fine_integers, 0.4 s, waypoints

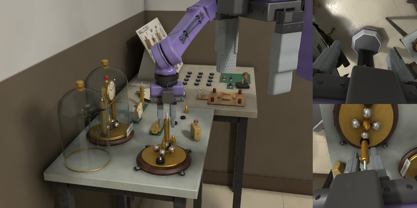R 392 -381 105, 1 1 -100, 92 -40 1, 25. L 531 125 414, 0 0 -100, 0 -100 0, 94. Base. Camera 836 473 551, -40 -84 -37, -90 44 -2
39225,-38104,10480,-26266,-17230,-191,2453,53108,12517,41416,-31413,-6,-3,9400,0,0,0

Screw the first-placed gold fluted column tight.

39221,-38102,10510,-13608,-28239,-127,2453,53109,12531,41415,-31409,-3,-7,9400,-19,1,0
